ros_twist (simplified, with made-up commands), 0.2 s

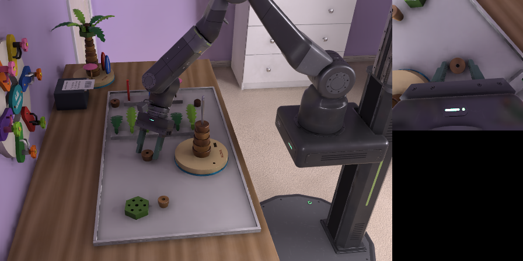R 636 45 29, 29 41 -86, 82 -58 0, 52. Base. Camera 625 1091 838, -11 -81 -57, -99 12 2

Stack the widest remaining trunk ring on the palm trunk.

twist: {linear: {x: -0.003, y: 0.003, z: -0.003}, angular: {x: 0.00, y: 0.00, z: 0.00}}
gripper: {position: 0.012}
cmd_vel: {linear: {x: 0.000, y: 0.000}, angular: {z: 0.00}}
